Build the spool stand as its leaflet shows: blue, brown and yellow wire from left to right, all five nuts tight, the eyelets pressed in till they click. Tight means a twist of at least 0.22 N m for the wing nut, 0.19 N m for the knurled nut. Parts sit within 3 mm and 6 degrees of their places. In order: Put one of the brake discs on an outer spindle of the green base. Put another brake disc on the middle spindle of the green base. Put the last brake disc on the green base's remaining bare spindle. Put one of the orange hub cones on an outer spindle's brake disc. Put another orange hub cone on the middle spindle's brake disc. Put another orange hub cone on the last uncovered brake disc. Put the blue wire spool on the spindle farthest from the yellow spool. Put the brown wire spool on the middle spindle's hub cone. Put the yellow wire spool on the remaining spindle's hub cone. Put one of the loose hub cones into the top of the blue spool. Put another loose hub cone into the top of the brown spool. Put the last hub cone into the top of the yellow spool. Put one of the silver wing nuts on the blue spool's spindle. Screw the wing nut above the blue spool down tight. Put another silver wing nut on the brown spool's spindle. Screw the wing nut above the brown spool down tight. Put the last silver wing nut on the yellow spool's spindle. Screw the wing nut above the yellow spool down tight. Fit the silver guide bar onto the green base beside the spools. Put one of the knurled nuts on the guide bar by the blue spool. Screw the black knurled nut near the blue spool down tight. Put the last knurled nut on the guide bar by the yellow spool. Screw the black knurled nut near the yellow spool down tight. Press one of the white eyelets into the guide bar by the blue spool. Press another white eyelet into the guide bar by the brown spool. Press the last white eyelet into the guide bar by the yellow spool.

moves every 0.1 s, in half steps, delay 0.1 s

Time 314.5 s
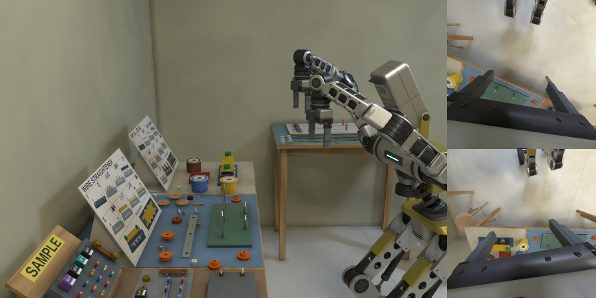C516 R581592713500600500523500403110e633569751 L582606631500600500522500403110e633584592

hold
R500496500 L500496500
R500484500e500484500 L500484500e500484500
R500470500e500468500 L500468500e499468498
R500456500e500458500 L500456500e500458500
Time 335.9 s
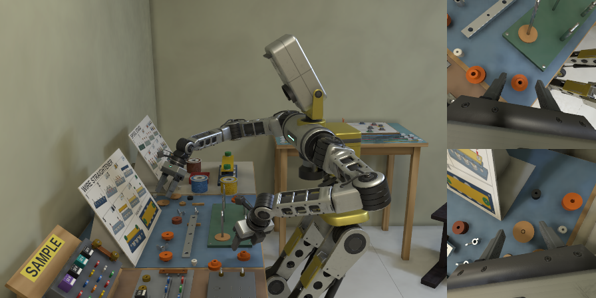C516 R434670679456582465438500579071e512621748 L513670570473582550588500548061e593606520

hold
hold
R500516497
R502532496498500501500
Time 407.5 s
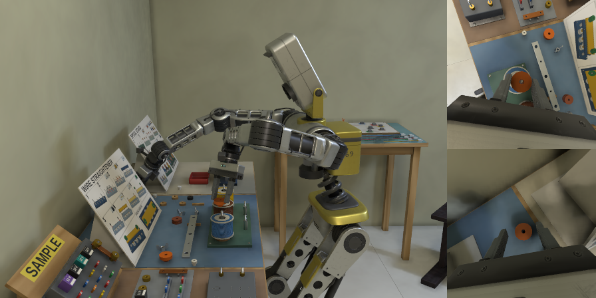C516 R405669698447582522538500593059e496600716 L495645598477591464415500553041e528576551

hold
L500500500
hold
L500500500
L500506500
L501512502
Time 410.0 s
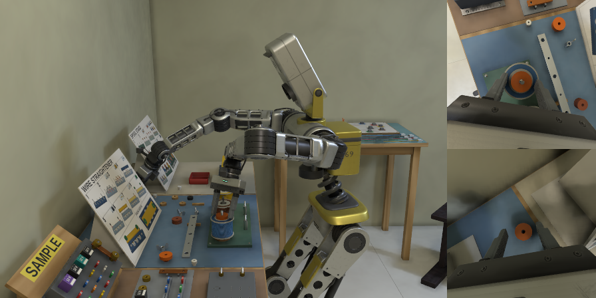C516 R405669698447582522538500593059e496600716 L496658599478591464415500553057e524582553

L489454493
L468458477
L443476459500500500503
L424496449e512504483
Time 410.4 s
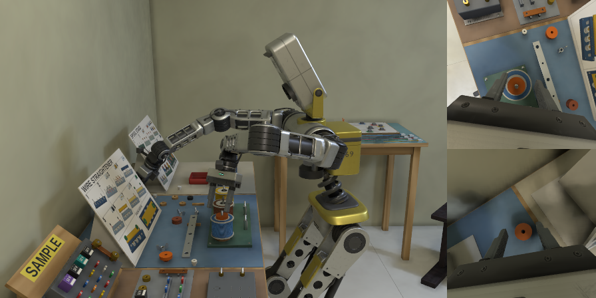C516 R405669698447582522538500593059e496600716 L491650595478591464415500553057e527579551

L417512444e504512489
L414524441e496520495
L414532441
L416536443
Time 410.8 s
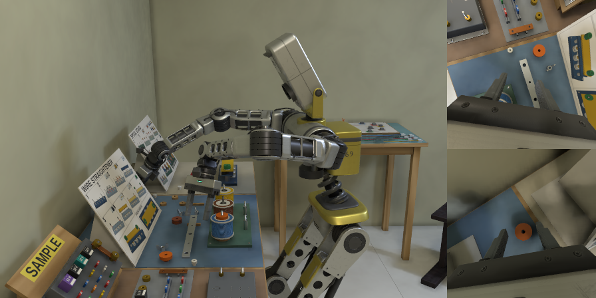C516 R405669698447582522538500593059e496600716 L473653583478591464415500552060e528582548

L418540446
L424546449
L430550454
L450546469
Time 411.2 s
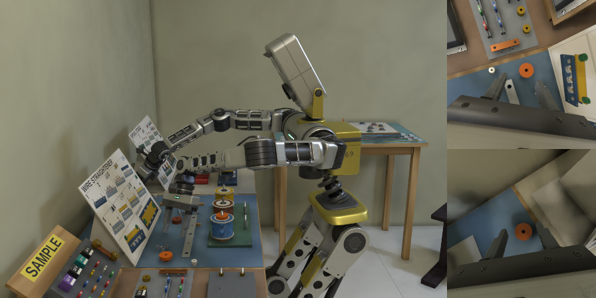C516 R405669698447582522538500593059e496600716 L456662571478591464415500552060e524589550

L474538485
L491524495
L497510500
hold
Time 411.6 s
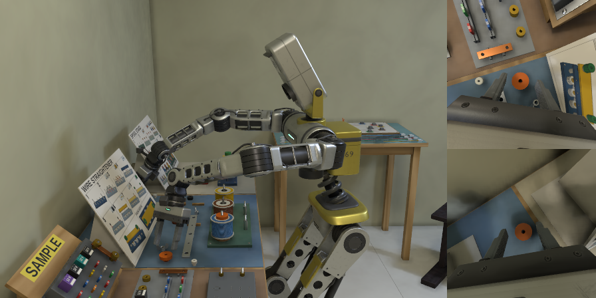C516 R405669698447582522538500593059e496600716 L451669568478591464415500553060e521595553

hold
L500518503
L500534503
L501540502
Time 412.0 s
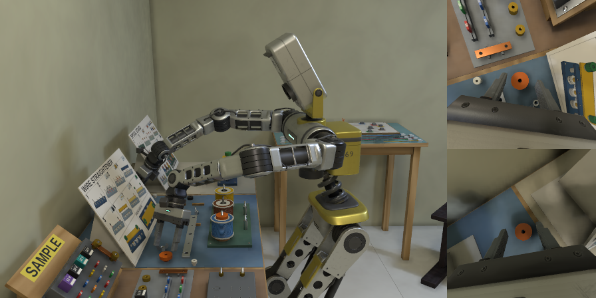C516 R405669698447582522538500593059e496600716 L451671568478591464415500553060e521595553

L500532500
L500518500
hold
L500500500
